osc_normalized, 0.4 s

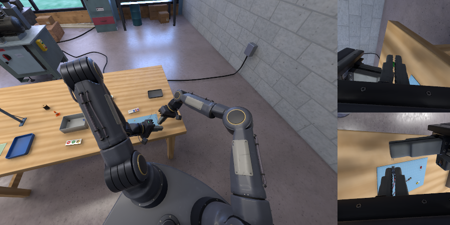R 393 267 867, -48 41 -78, -59 51 63, 4. L 356 241 868, 65 -55 -52, -45 28 -85, 3. Camera 40 34 1534, 54 26 -80, 43 -90 0

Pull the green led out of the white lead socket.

[0.000, 0.000, 0.000, 0.000, 0.000, 0.000, 1.00, -0.006, -0.010, -0.005, 0.000, 0.000, 0.000, 0.99]
